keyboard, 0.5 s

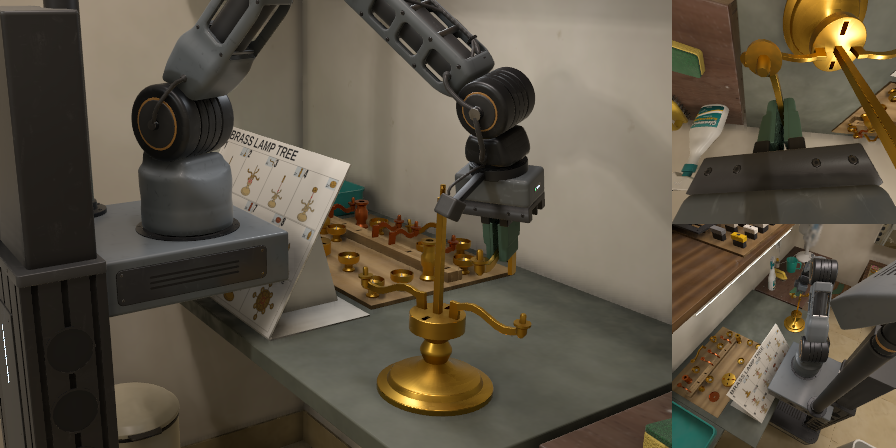R 212 315 995, 13 98 15, -83 2 56, 6. Base. Camera 533, 0 28 96, 100 -1 0

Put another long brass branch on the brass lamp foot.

> a70 f39 s37 e8 j2 x6
